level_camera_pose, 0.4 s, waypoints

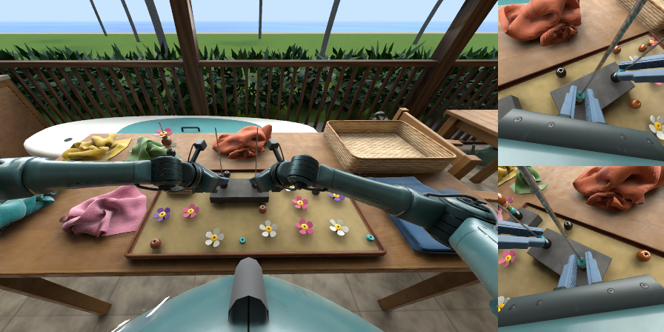R 22 400 391, -48 68 55, 76 0 65, 17. L -89 400 389, 47 68 56, 77 0 -64, 17. Base. Head 0 41. Camera 483, 0 66 75, 100 0 0
R506600348452568555576500565017 L478600347547568556577500436017 B500500500 E500500

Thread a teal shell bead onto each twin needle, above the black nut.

R506600348452568555576500565061 L478600347547569556577500436061
